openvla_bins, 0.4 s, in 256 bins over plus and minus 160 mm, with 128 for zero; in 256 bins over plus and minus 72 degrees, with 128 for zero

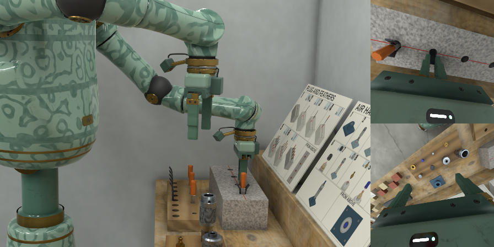R 32 11 1112, -3 98 17, 26 -16 95, 110. L 176 167 1585, -4 98 18, -5 -18 98, 12. Base. Camera 548, 3 -98 -17

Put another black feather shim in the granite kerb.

128 128 128 128 128 128 255 129 128 128 128 128 128 70 128 128 128
